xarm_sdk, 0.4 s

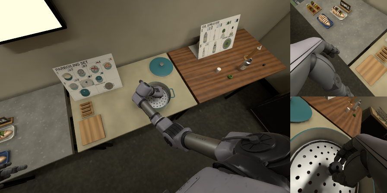R 472 -323 113, 0 0 -100, -24 -97 1, 26, tips 10 25 124, 22 67 125, 5 67 125, -12 43 55, -28 40 51. L 427 384 446, 3 -51 -86, -47 -77 44, 96, tips 15 12 123, 26 -105 124, 5 -106 125, -16 -106 122, -40 -102 103. Base. Head -35 66. Camera 209 -35 933, 33 -23 -91, -57 -82 0
right.set_servo_cartesian([472.5, -322.9, 113.4, 179.7, 0.0, -14.1])
right.set_gripper_position(234)
right.move_thumb(10.1, 25.1, 123.7)
right.move_index(22.2, 66.5, 125.1)
right.move_middle(5.0, 66.6, 124.8)
right.move_ring(-11.8, 43.3, 55.3)
right.move_little(-27.8, 40.3, 51.1)
left.set_servo_cartesian([427.0, 383.9, 445.7, 152.9, -15.4, -23.7])
left.set_gripper_position(850)
left.move_thumb(15.0, 12.0, 123.1)
left.move_index(25.9, -105.5, 124.4)
left.move_middle(5.0, -106.2, 125.3)
left.move_ring(-16.1, -106.4, 121.7)
left.move_little(-39.7, -102.0, 103.2)
base.move(0.0, 0.0, 0.0)
head.move(-35.1, 66.0)

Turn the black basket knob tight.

right.set_servo_cartesian([472.2, -322.7, 114.0, 179.7, 0.0, -14.0])
right.set_gripper_position(101)
right.move_thumb(18.1, 63.3, 108.3)
right.move_index(20.3, 46.4, 118.3)
right.move_middle(5.0, 47.7, 117.1)
right.move_ring(-11.7, 43.3, 55.2)
right.move_little(-27.6, 40.4, 51.2)
left.set_servo_cartesian([426.1, 384.7, 445.7, 152.9, -15.3, -23.7])
left.move_thumb(15.0, 11.9, 123.1)
left.move_index(25.9, -105.4, 124.4)
